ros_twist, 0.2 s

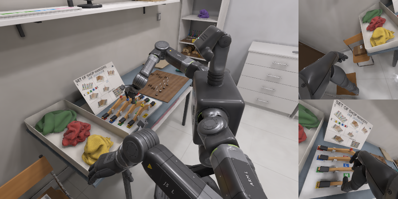R 470 -190 188, 6 2 -100, 68 -74 2, 31, tips 16 15 110, 16 78 110, 6 43 74, -10 40 66, -22 39 59. L 356 381 294, 0 0 -100, -100 0 0, 96, tips 15 12 123, 21 -106 124, 4 -106 125, -13 -107 122, -28 -104 102. Base. Camera 186 653 806, 15 -81 -57, -98 -18 0

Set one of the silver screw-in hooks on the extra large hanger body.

right_twist: {linear: {x: -0.074, y: -0.210, z: -0.034}, angular: {x: 0.04, y: -0.08, z: 0.24}}
right_gripper: {position: 0.016}
right_thumb: {thumb_x: 0.004, thumb_y: 0.039, thumb_z: -0.003}
right_index: {index_x: 0.004, index_y: -0.032, index_z: -0.002}
right_middle: {middle_x: 0.000, middle_y: 0.000, middle_z: 0.000}
right_ring: {ring_x: 0.000, ring_y: 0.000, ring_z: 0.000}
right_little: {little_x: 0.000, little_y: 0.000, little_z: 0.000}
left_twist: {linear: {x: -0.001, y: 0.002, z: 0.000}, angular: {x: 0.00, y: 0.00, z: 0.00}}
left_gripper: {position: 0.096}
left_thumb: {thumb_x: 0.000, thumb_y: 0.000, thumb_z: 0.000}
left_index: {index_x: 0.000, index_y: 0.000, index_z: 0.000}
left_middle: {middle_x: 0.000, middle_y: 0.000, middle_z: 0.000}
left_ring: {ring_x: 0.000, ring_y: 0.000, ring_z: 0.000}
left_little: {little_x: 0.000, little_y: 0.000, little_z: 0.000}
cmd_vel: {linear: {x: 0.000, y: 0.000}, angular: {z: 0.00}}
